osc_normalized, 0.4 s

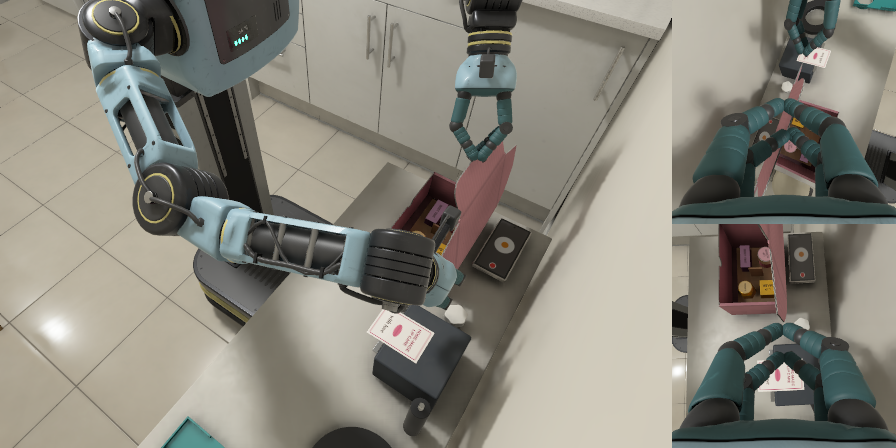R 602 -206 180, 3 55 -84, 100 -5 1, 0, tips 19 -7 130, 19 6 131, -19 6 131, -19 -6 131. L 572 -31 279, 33 -54 -78, -93 -34 -16, 0, tips 19 6 132, 19 -6 132, -19 -1 127, -19 11 132. Base. Camera 686 -554 755, -36 49 -80, 82 57 -2

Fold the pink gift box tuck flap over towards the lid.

[0.008, 0.002, -0.005, 0.000, 0.000, 0.000, 1.00, 0.000, 0.000, 0.000, 0.000, 0.000, 0.000, 0.000, 0.007, -0.001, 0.000, -0.008, -0.002, -0.102, 0.007, -0.226, 0.004, -0.294, -0.008, 1.00, 0.000, 0.000, 0.000, 0.000, 0.000, 0.000, 0.000, -0.009, 0.001, 0.000, 0.007, -0.001, 0.000, 0.000, 0.000]
